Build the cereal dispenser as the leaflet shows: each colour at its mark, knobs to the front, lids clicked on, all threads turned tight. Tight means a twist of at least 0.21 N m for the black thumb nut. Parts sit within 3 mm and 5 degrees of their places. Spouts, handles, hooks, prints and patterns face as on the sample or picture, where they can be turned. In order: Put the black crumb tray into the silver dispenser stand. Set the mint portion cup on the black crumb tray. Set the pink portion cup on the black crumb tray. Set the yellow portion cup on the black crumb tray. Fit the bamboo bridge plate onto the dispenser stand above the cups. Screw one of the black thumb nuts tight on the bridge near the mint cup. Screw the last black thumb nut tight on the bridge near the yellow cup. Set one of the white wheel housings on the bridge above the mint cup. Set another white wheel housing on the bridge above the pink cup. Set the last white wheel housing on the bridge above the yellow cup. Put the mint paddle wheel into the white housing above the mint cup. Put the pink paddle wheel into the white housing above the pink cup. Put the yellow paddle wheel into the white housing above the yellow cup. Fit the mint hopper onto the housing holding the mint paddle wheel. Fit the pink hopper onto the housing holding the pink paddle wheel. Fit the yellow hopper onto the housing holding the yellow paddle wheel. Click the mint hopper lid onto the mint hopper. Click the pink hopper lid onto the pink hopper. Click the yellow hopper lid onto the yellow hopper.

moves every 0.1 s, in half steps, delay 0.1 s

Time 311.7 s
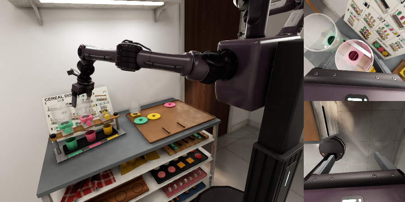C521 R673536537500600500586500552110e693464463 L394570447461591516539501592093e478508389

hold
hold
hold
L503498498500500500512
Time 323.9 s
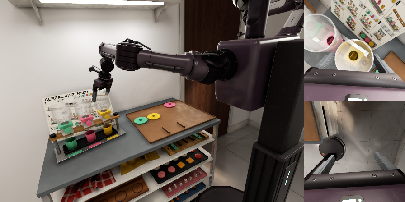C521 R673536537500600500586500552110e693464463 L416570463461591516539500592105e479507388

L502474499
L504456499
L508444501501502502460
L525444514502506503460
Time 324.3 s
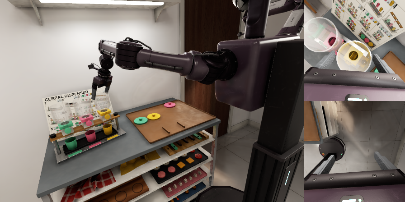C521 R672536537500600500586500552110e693464463 L416565463461591516539500592105e479505388

L548456529502508503460
L572470544501512504500
L583482553501516504500
L588492557504518505460e503488510
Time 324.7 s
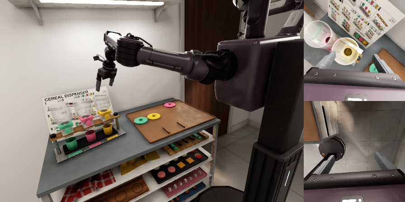C521 R673535537500600500586500552110e693464463 L425555470460589520545500589095e480503388

L589500559505520506463e504486512
L587510555505520506500
L585522552504520505500
L578542550506522505500
